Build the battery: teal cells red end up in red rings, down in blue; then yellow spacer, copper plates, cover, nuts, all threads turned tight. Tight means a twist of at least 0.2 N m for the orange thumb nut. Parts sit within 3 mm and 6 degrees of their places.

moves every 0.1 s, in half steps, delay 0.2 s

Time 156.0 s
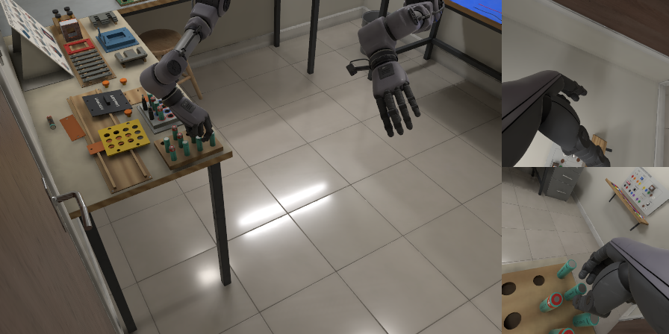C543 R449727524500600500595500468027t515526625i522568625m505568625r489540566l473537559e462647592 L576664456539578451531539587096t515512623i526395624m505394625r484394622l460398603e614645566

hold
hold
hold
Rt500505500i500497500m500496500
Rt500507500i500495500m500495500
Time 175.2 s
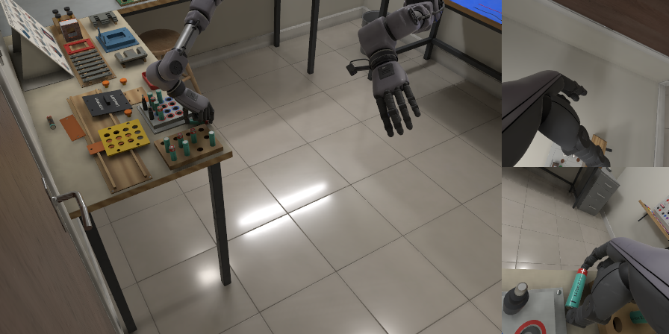C543 R445741561499600500600501492043t515506625i524584625m505544574r489540566l473538560e459647613 L576664456539578451531539587096t515512623i526395624m505394625r484394622l460398603e614645566

Rt501512500i499489499m500500497r500500497l500500498
Rt502512500m500500497r500500497l500500498
Rm500500497r500500497l500500498
Rm500500497r500500497l500500498
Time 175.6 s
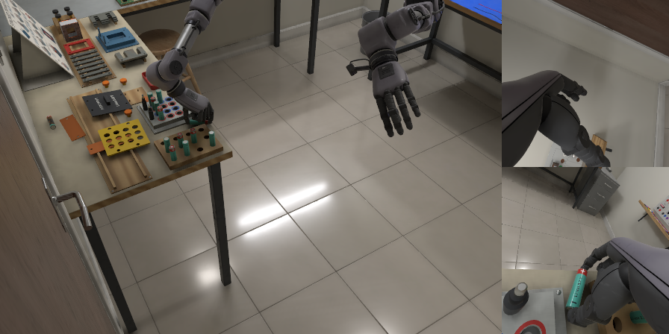C543 R445741561499600500600501492041t514507625i524582626m505544570r489540562l473538557e458647613 L576664456539578451531539587096t515512623i526395624m505394625r484394622l460398603e614645566

R500494500
R501488502501496502500m500500497r500501498l500501498
R506490505501480502500
R516496508500462500500
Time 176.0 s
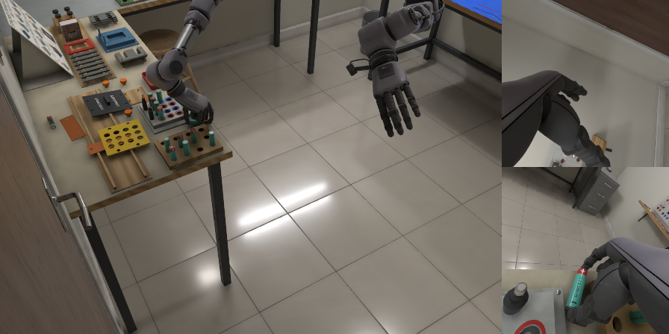C543 R445740561499600500600501493041t514507625i524582626m505544566r489540558l473538554e459647614 L576664456539578451531539587096t515512623i526395624m505394625r484394622l460398603e614645566

R522498509500446500500m500501498r500501499l500501498
R521500512500440500500
R517500510502450499500
R510500507502468499500r500501499l500501499
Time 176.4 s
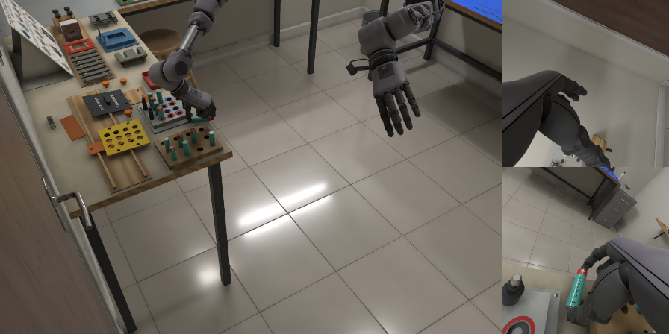C543 R448739562498600499598502518041t514507625i524582626m505544564r488541557l473539552e462648610 L576664456539578451531539587096t515512623i526395624m505394625r484394622l460398603e614645566

R504500502501484502500
R501500502
hold
hold
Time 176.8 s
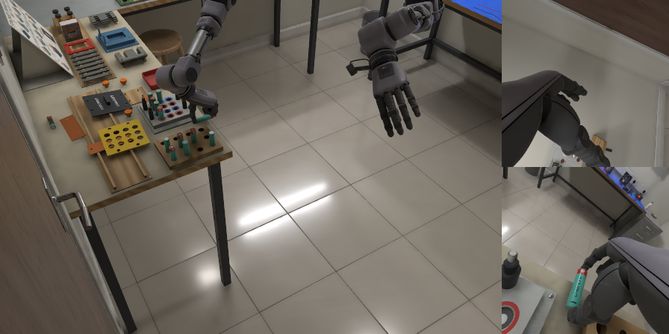C543 R450739564498600499590502544041t514507625i524582626m505545563r488542556l472540550e467649606 L576664456539578451531539587096t515512623i526395624m505394625r484394622l460398603e614645566

R500504500
R501508502
R503510500500502497500
R503508500
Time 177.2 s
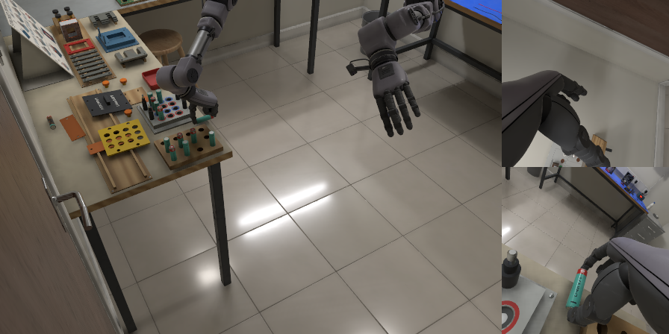C543 R450740564498600499590502544041t514507625i524582626m505545563r488542556l472540550e467649606 L576664456539578451531539587096t515512623i526395624m505394625r484394622l460398603e614645566

R500504500
Rt503511500r500501500
hold
hold
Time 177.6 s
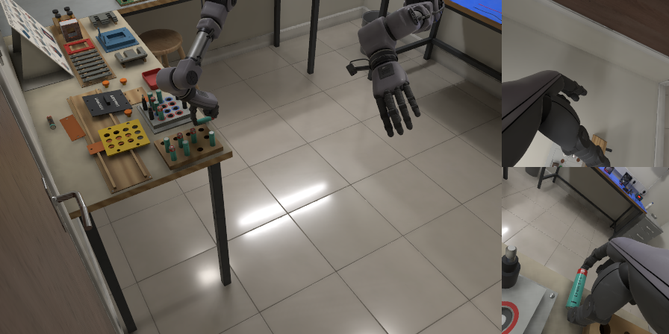C543 R451741564499600500590501543041t514507625i524582626m505545563r488542556l472540550e467649605 L576664456539578451531539587096t515512623i526395624m505394625r484394622l460398603e614645566

Rt501506500i499494500
Rt499500500i500500501r500499500
Ri500501500
Rt500499500
Rt500499500i500501499
Rt500499500i500501500
Rt500498500i500502500
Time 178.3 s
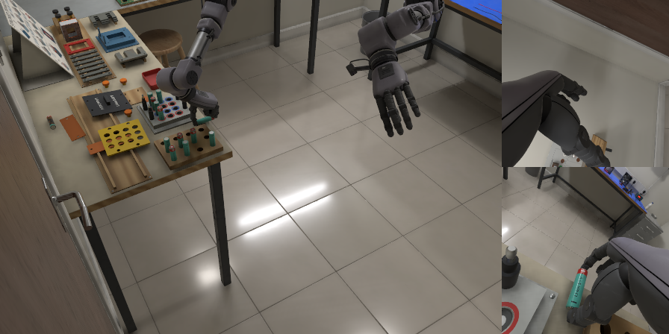C543 R451741564499600500590501543044t514505625i524584626m505545563r488542556l472540550e467649605 L576664456539578451531539587096t515512623i526395624m505394625r484394622l460398603e614645566

hold
R500496500i500504500m500499505r500499504l500498504
R500488500m500498507r500498506l500499504
R500478500m500499509r500498508l500499504
R500468500t501500500m500500506l500499505
R498466501m500501504r500500504
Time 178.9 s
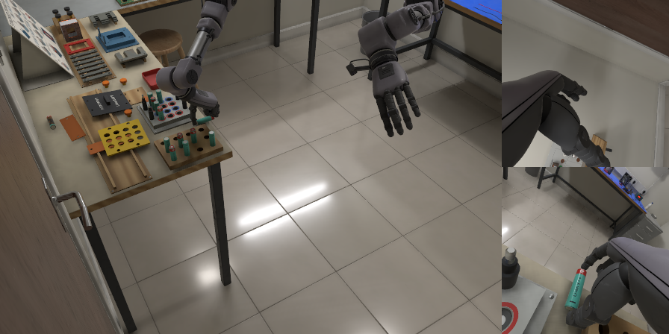C543 R451740564499600500590501543047t514504625i524588626m505543567r488541559l473539553e467649606 L576664456539578451531539587096t515512623i526395624m505394625r484394622l460398603e614645566

R498472501l500499504
R500482500
Rm500500501
hold
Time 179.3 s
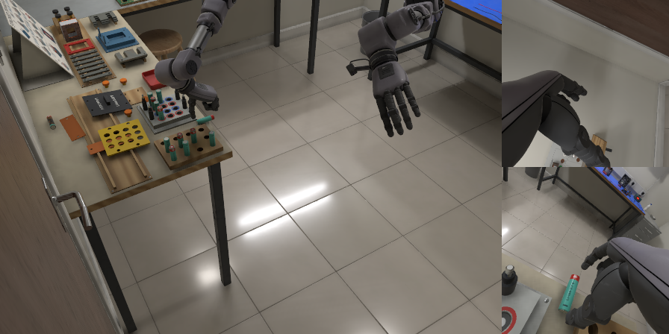C543 R451733564499600500590501543048t515504625i524589626m505544573r489540566l473538559e467649611 L576664456539578451531539587096t515512623i526395624m505394625r484394622l460398603e614645566

hold
Ri500501500m500500501
Rt500496500i501505500m500501511
Rt500491500i501509501m500514535
Rt500487499i501514499m500537547
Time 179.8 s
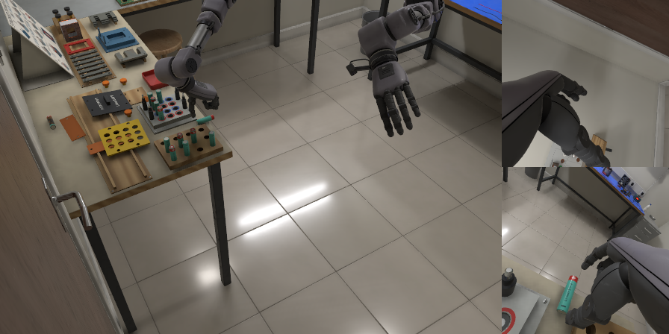C543 R451733564499600500590501543048t515504625i524589626m505544575r489540566l473537559e467649611 L576664456539578451531539587096t515512623i526395624m505394625r484394622l460398603e614645566

Rt500488498i501509499m500557537
Ri501506498m500544516
Rm500527502
Rm500512499
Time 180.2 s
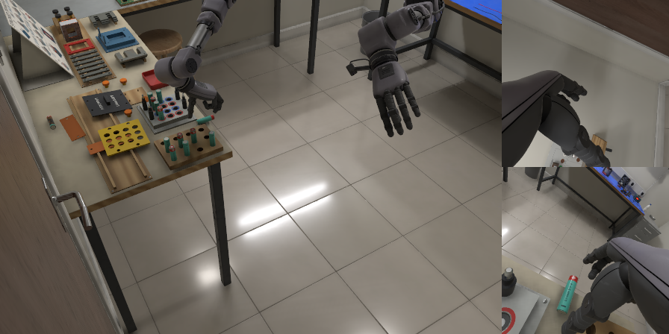C543 R451733564499600500590501543095t515489623i526603625m505595626r489540566l473537559e467649611 L576664456539578451531539587096t515512623i526395624m505394625r484394622l460398603e614645566

hold
Ri500501500
hold
hold
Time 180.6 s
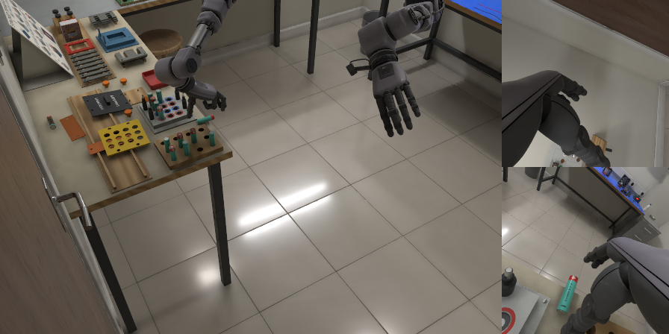C543 R451733564499600500590501543096t515488623i526606624m505606625r489540566l473537559e467649611 L576664456539578451531539587096t515512623i526395624m505394625r484394622l460398603e614645566

R500500510496500508500t500508501i499493501m500496500
R501502522490498520500t500511501i499490501m500493500
R505506541483496538500t500513501i499489500m500490500
R505508554475494551500t500511500i499490500m500490500
R503508565470494560500t500511500i499490500m500489500
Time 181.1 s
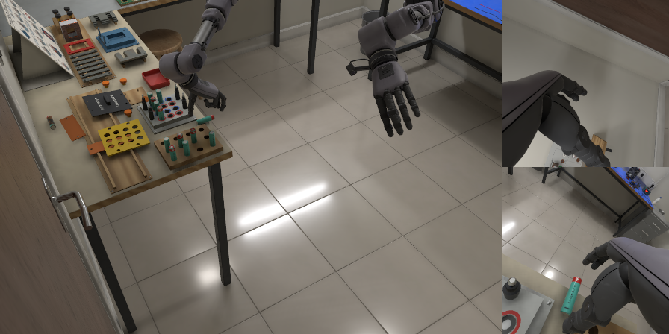C543 R450733568484598492588517544085t515498624i525596625m505600625r489540566l473537559e474648620 L575664456539578451531539587096t515512623i526395624m505394625r484394622l460398603e614645566

R501508569466494565500t500511500i499490500m500489500
R503510565464494566500t500512500i499490500m500489500
R507512552466494562500t500512500i499489500m500489500
R513512528471494551500t500511500i499489500m500489500
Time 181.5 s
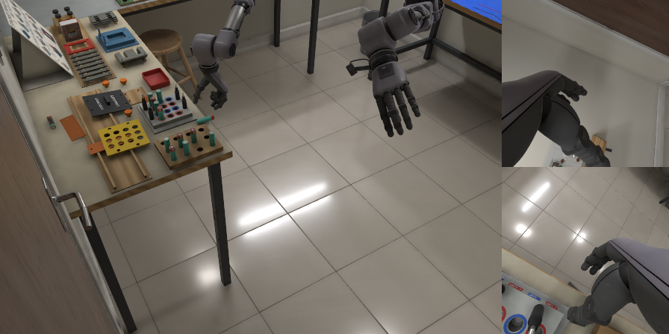C543 R449735582444577470568564537058t515512624i524583625m505586625r489540566l473537559e496640641 L576664457539578451531539587096t515512623i526395624m505394625r484394622l460398603e614645566

R521514502477496539500t500509500i499489500m500489500
R520516487481498534500t500507500i500495500m500489500
R522518483483498530500t500502500i500495500m500495500
R526520481482498526500t500502500m500496500
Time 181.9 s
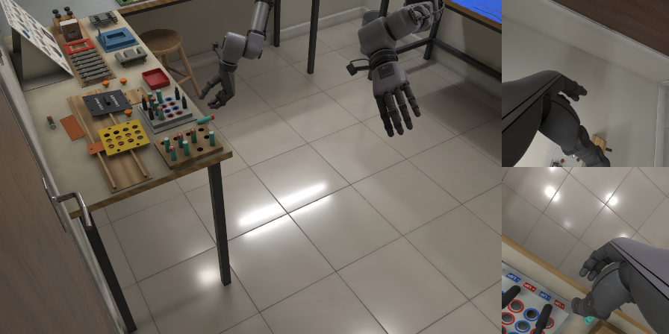C543 R451736583424548457541588525033t515524624i523570625m505572625r489540566l473537559e506636644 L576664456539578451531539587096t515512623i526395624m505394625r484394622l460398603e614645566

R526520478483498525500t500502500i500497500m500499500
R525522477483498528500t500499500i500499500
R527526473479500533500t500501500
R529528469478498534500m500499500
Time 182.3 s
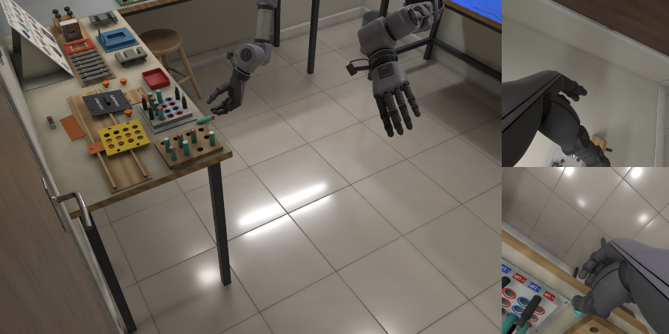C543 R456740579416526452522597514028t515525624i522567625m505569625r489540566l473537559e502639640 L576664456539578451531539587096t515512623i526395624m505394625r484394622l460398603e614645566

R526520471480498527500t500501500
R517512480486498518500
R507506492494498509500
hold
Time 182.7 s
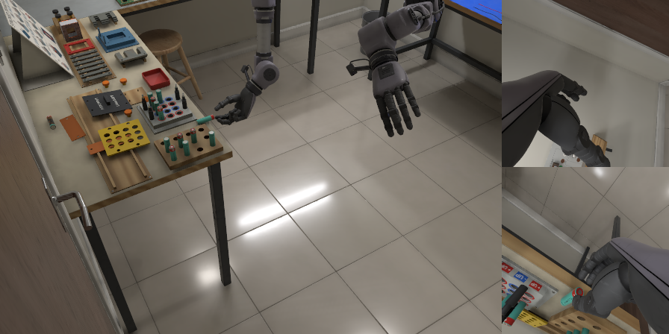C543 R461743573413503450502600501027t515526624i522567625m505568625r489540566l473537559e498644628 L576664456539578451531539587096t515512623i526395624m505394625r484394622l460398603e614645567

hold
R500500500
R499500498
R491500494
R484500492
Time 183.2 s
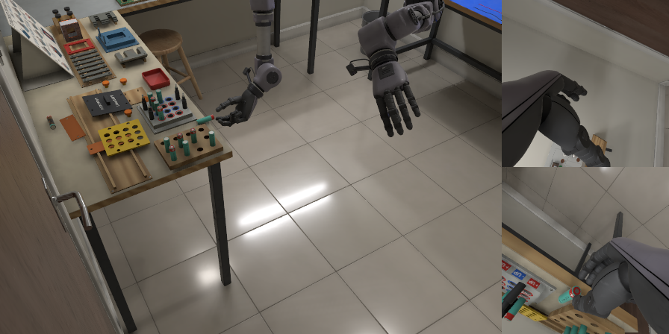C543 R462743573414500449500600500027t515526624i522567625m505568625r489540566l473537559e497646624 L576664456539578451531539587096t515512623i526395624m505394625r484394622l460398603e614645566

R479500488
R479500488
R479500488
R483500490
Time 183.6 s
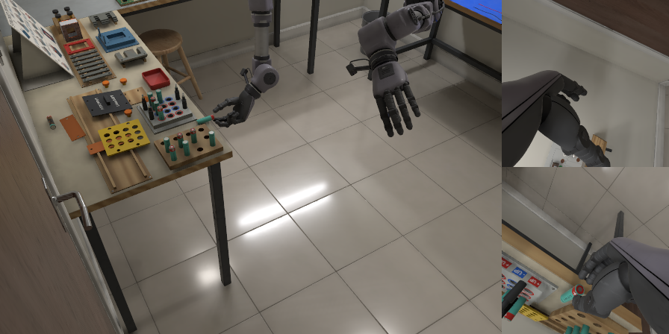C543 R458743571414500449500600500027t515526624i522567625m505568625r489540566l473537559e495646624 L576664456539578451531539587096t515512623i526395624m505394625r484394622l460398603e614645566

R491500494
hold
hold
Rt500502500i500498500m500498500
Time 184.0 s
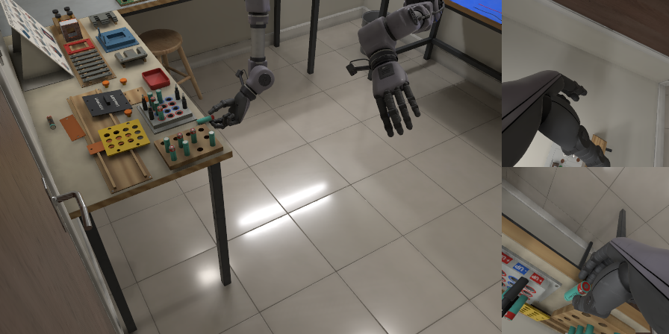C543 R455743569414500449500600500027t515526624i522567625m505568625r489540566l473537559e494647623 L576664456539578451531539587096t515512623i526395624m505394625r484394622l460398603e614645566

Rt500505500i500495500m500495500
hold
Rt500505500i500495500m500495500
Rt500504500i500495500m500495500
Rt500504500i500495500m500495500
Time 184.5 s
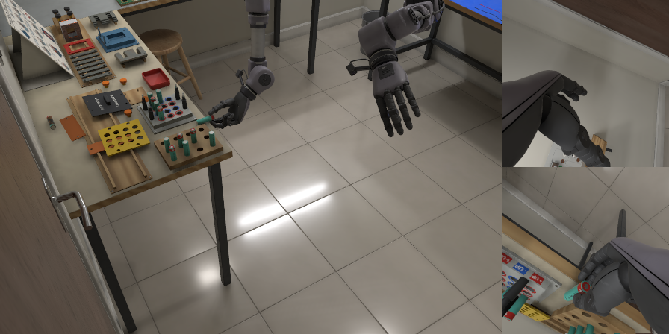C543 R455743569414500449500600500020t515529624i522564625m505564625r489540566l473537559e494647623 L576664456539578451531539587096t515512623i526395624m505394625r484394622l460398603e614645566

Rt500499500i499495500m500495500
Rt500503499i500498499m500499499
Rt501508498i500497499m500498499r500500499l500500499
Rt501514496i500497498m500497498r500500497l500500497
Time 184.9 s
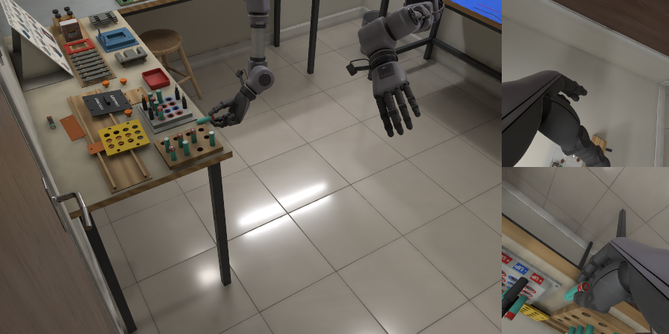C543 R455743569414500449500600500014t515531625i522559626m505559626r489540566l473537559e494647623 L576664456539578451531539587096t515512623i526395624m505394625r484394622l460398603e614645566

R500498500i500495498m500496498
R500494500i499493498m500494498r500500497
R500490500r500500497l500500498
R500488500l500500498
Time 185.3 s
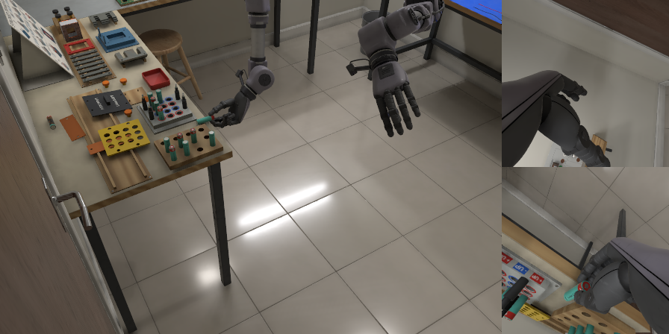C543 R455743569414500449500600500012t515533624i522559625m505560625r489540563l473537557e494646623 L576664456539578451531539587096t515512623i526395624m505394625r484394622l460398603e614645566

R500490500m500494497r500500497l500500498
Rl500500498
R500498500r500501497l500501498
hold
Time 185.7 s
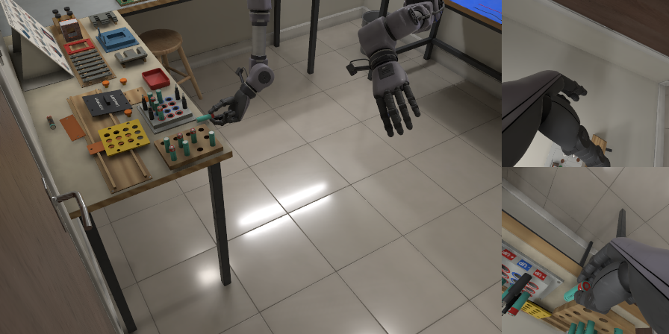C543 R455741569414500449500600500011t515533624i521559626m505559625r489540560l473537555e496645626 L576664456539578451531539587096t515512623i526395624m505394625r484394622l460398603e614645566

hold
R501490504500500497500r500501498l500501498
R500480513504502492500
R495476534513502480500
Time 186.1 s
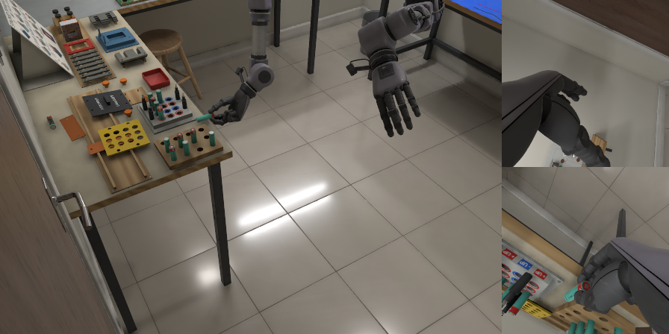C543 R455741569414500449500600500011t515533624i521559626m505559625r488541557l473538553e496645626 L576664456539578451531539587096t515512623i526395624m505394625r484394622l460398603e614645566

R487472547519500471500
R485470546519500469500
R484472539517500470500
R486476535515500474500
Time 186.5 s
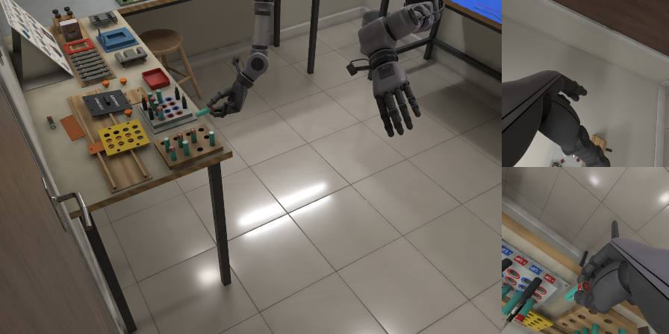C543 R454736576414516451514599509011t515533624i521559626m505559625r488542556l472539551e501640639 L576664456539578451531539587096t515512623i526395624m505394625r484394622l460398603e614645566

R485476536515502474500
R485476536517504472500
R485474534519504471500
R477462527520510463500
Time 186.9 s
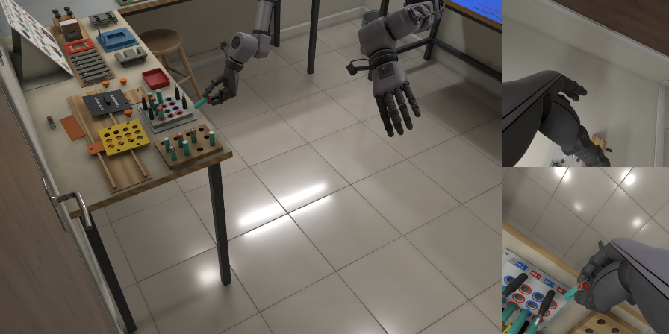C543 R451731584421540454535592520011t515533624i521559626m505559625r488542556l472539551e507633648 L576664456539578451531539587096t515512623i526395624m505394625r484394622l460398603e614645566

R469446518520518450500
R466434508518524444500
R465430503517526442500
R463434500514526445500
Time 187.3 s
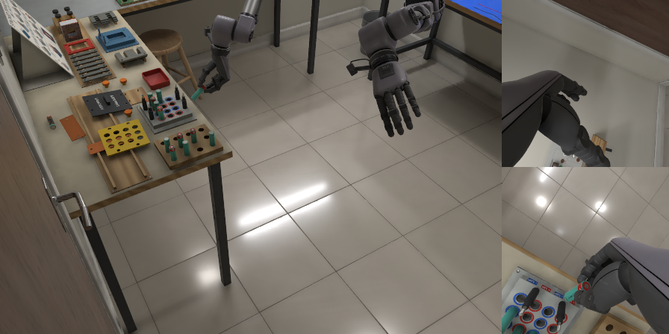C543 R447724591434567466561574527011t515533624i521559626m505559625r488542556l472539551e501631654 L576664456539578451531539587096t515512623i526395624m505394625r484394622l460398603e614645566

R461442501510524450500
R456450498510524453500
R443464490509528458500
R429476481509532466500
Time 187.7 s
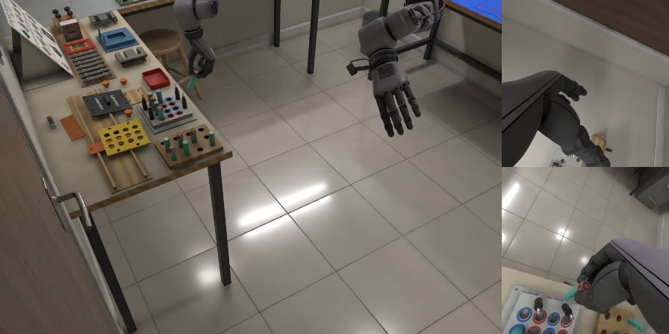C543 R441710591462591482589542519011t515533624i521559626m505559625r488542556l472539551e462626662 L576664456539578451531539587096t515512623i526395624m505394625r484394622l460398603e614645566

R419486475510532473500
R416494470509532478500
R417498469507530480500
R427506472506528481500
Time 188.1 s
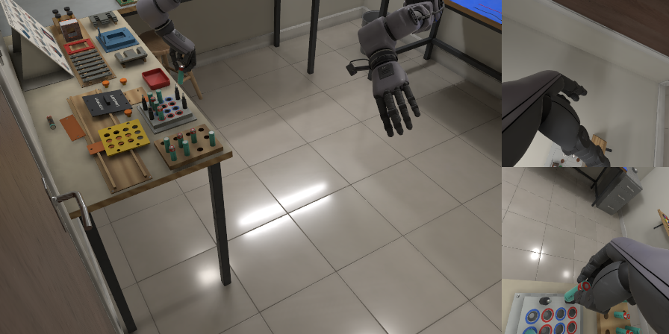C543 R429705588484599493599516500011t515533624i521559626m505559625r488542556l472539551e426610655 L575664456539578451531539587096t515512623i526395624m505394625r484394622l460398603e614645566

R442524478504522485500
R462540486503516490500
R481548491501508494500
R492546496502502499500
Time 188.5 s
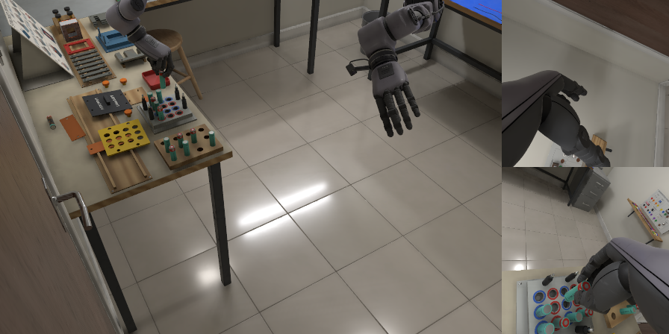C543 R413707582497600499598502480011t515533624i521559626m505559625r488542556l472539551e420613644 L575664456539578451531539587096t515512623i526395624m505394625r484394622l460398603e614645566

R499540498
R500528500
hold
hold
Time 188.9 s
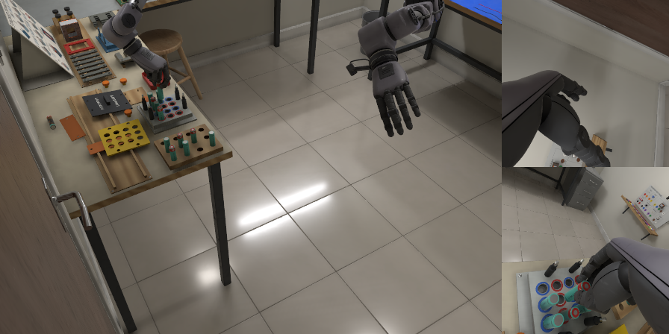C543 R411717581500600500597500477011t515533624i521559626m505559625r488542556l472539551e427625636 L576664456539578451531539587096t515512623i526395624m505394625r484394622l460398603e614645566

hold
hold
R501512502
R501522502500500497500
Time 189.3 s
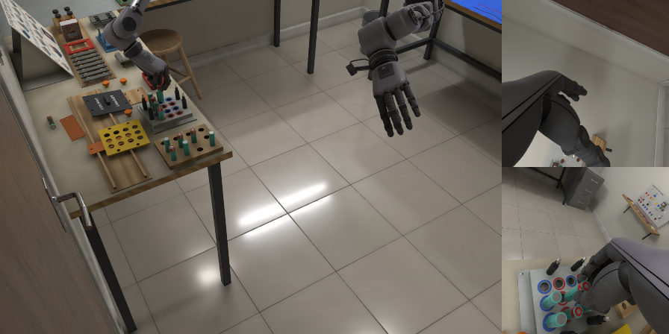C543 R411718581500600500597500477011t515533624i521559626m505559625r488542556l472539551e427625636 L576664456539578451531539587096t515512623i526395624m505394625r484394622l460398603e614645566

R504528499
R503526500502500499500
R501524502
R500518500
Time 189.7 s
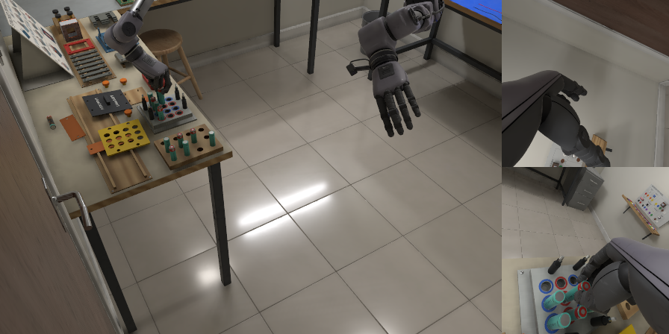C543 R411723581501600500597499477011t515533624i521559626m505559625r488542556l472539551e430629632 L576664456539578451531539587096t515512623i526395624m505394625r484394622l460398603e614645566

R500510500
hold
hold
hold
